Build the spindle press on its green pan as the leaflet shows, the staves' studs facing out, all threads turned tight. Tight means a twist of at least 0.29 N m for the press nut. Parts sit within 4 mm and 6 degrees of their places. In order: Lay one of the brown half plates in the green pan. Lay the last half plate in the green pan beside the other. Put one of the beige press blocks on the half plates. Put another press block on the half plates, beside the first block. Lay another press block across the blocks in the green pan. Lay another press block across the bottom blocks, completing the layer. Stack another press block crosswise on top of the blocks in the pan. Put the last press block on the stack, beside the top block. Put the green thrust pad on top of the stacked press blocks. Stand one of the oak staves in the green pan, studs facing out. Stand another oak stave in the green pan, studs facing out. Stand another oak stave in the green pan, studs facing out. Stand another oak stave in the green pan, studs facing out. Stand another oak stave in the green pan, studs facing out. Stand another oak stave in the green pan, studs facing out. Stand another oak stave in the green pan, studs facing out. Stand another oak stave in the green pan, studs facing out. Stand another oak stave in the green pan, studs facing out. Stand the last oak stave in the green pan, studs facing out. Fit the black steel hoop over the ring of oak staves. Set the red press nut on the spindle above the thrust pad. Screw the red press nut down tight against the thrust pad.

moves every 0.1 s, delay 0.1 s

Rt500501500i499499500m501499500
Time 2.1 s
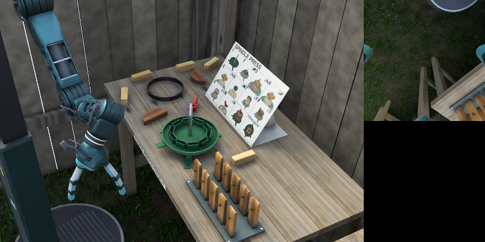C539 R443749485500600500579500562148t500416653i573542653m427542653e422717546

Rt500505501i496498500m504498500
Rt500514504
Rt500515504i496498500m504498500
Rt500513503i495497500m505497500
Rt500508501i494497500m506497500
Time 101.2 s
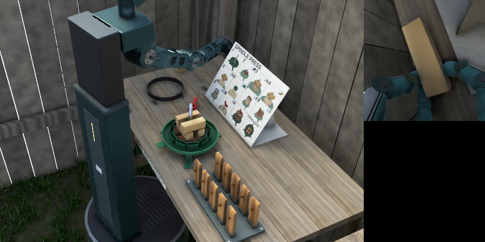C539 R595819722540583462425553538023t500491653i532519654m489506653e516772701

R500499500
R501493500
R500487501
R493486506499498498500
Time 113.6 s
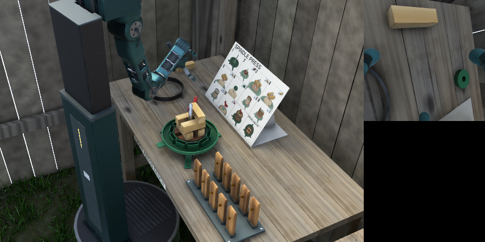C539 R514803735537578550592477468131t500426653i564537652m436537653e468779651

R492500548505529541500
R493498545503528540500
R494498541502526538500
R495498534501521532500
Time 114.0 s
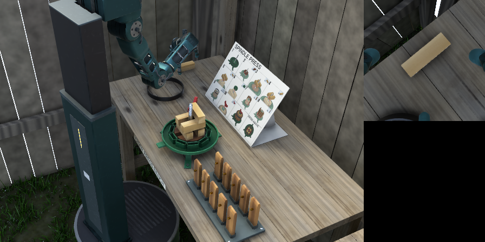C539 R510804754506590544569529433131t500426653i564537652m436537653e478773665

R496498525500516524500
R498498514500509513500
R500499505
R501500501501501500500
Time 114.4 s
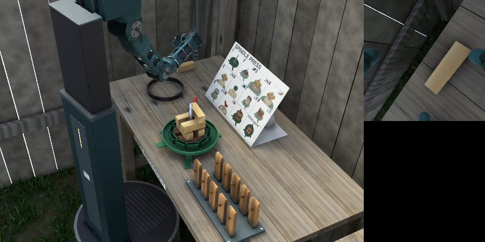C539 R507804763487589544543545422131t500426653i564537652m436537653e482768671

hold
hold
R500499500
R500494500e500495500
R500487500e500486500
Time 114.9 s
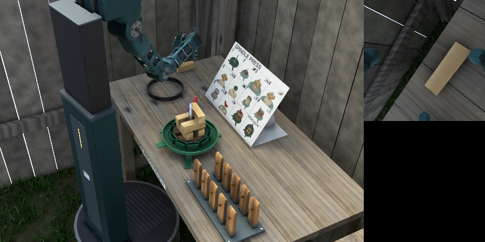C539 R507803763488589545543545422131t500426653i564537652m436537653e482768671

R500480500e500479500
R500479500e500478500
R500483500e500482500
R500491500e500490500
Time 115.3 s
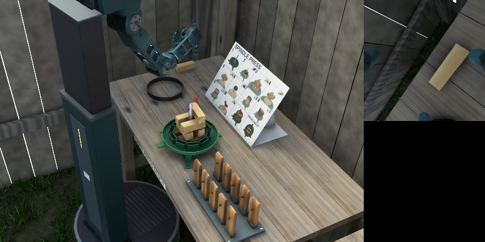C539 R507796763488589545543545422131t500426653i564537652m436537653e482761671

R500497500
hold
hold
hold
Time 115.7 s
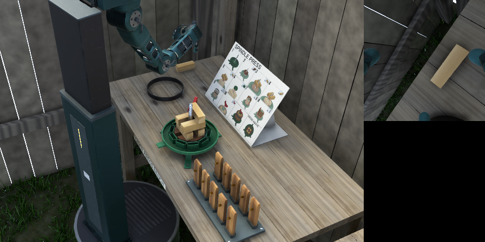C539 R507794763488589545543545422131t500426653i564537652m436537653e482758671

B502500500
B511500500
B523500500
B529500500
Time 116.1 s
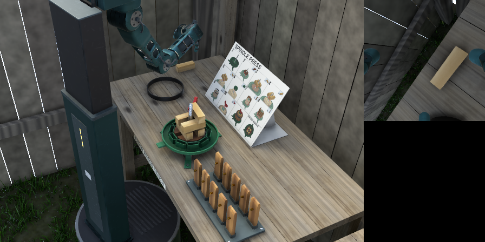C539 R509793765488588545543546422131t500426653i564537652m436537653e484758672

B522500500
hold
hold
hold
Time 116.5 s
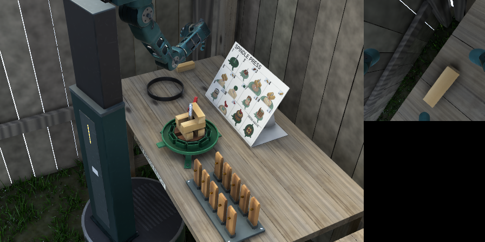C539 R517795771487589544543545422131t500426653i564537652m436537653e490758678

hold
hold
hold
hold
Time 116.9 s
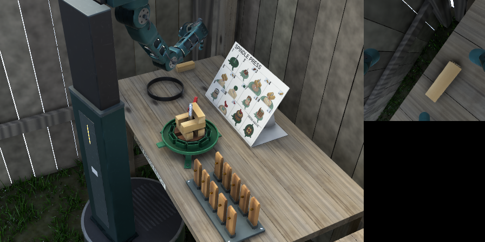C539 R515794770488589545543545422131t500426653i564537652m436537653e490758678

hold
hold
hold
R498512496497500502500
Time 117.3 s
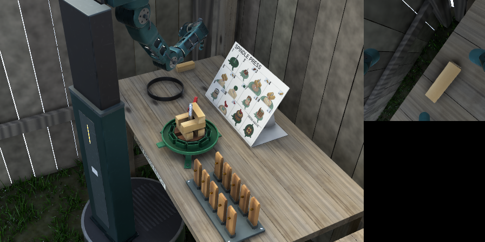C539 R515793770488588545543545422131t500426653i564537652m436537653e490758678

R495523491494500504500
R493525489494500505500
R494520490495500504500
R496512494497500502500
